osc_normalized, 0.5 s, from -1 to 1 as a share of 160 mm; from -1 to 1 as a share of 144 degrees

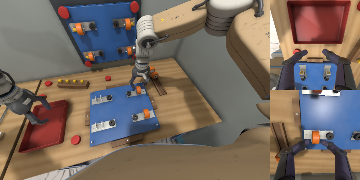R 429 -129 100, 0 4 -100, 1 100 4, 33, tips 0 -25 145, 0 25 146. L 349 321 140, 0 0 -100, 100 5 0, 42, tips 0 30 146, 0 -29 147. Base. Camera 92 -16 553, 56 -14 -81, -25 -97 0

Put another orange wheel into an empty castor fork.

[0.001, 0.001, 0.044, 0.000, 0.000, 0.000, 0.44, 0.000, 0.000, 0.000, 0.000, 0.000, 0.000, 0.000, 0.000, 0.000, 0.000, 0.000, 0.000, 0.33, 0.000, 0.000, 0.000, 0.000, 0.000, 0.000, 0.000, 0.000, 0.000]
